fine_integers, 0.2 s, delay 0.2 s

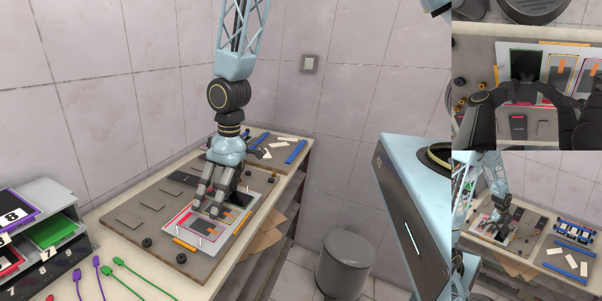R 503 -107 52, -1 0 -100, 16 99 0, 25, tips 0 -25 175, 30 124 157, 0 23 177, -30 118 163. Camera 309 418 447, 33 -84 -43, -93 -37 1
50293,-10678,5232,-2571,-31240,61,2459,0,-2507,17539,3034,12447,15699,0,2282,17732,-3035,11786,16291

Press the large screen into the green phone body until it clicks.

50301,-10673,4553,-2570,-31227,1,2833,0,-2657,17614,3034,12397,15721,0,2462,17857,-3034,12517,15665
